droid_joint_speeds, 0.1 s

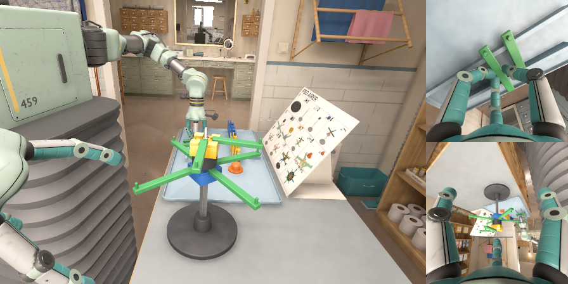R joints 79 80 -66 136 -94 79 80, 349 -232 268, 18 55 -82, -70 65 29, 142, tips 0 -82 147, 71 41 146, -71 41 146. L joints 87 96 -115 114 -115 70 -78, 278 497 35, 3 -12 -99, 24 -96 12, 9, tips 0 18 145, 6 -8 141, -6 -8 141. Torso joints 426. Base. Camera 553 -399 471, -19 88 -43, 97 24 5

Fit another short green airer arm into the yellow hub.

[0.01, 0.00, 0.01, 0.00, 0.01, 0.01, 0.00, 0.00, 0.000, 0.000, 0.000, 0.000, 0.000, 0.000, 0.000, 0.000, 0.000, 0.47, 0.22, 0.34, 0.30, -0.14, 0.99, -0.20, 0.95, 0.000, 0.000, 0.000, 0.000, 0.000, 0.000, 0.000, 0.000, 0.000, -0.003, 0.000, 0.000, 0.00]
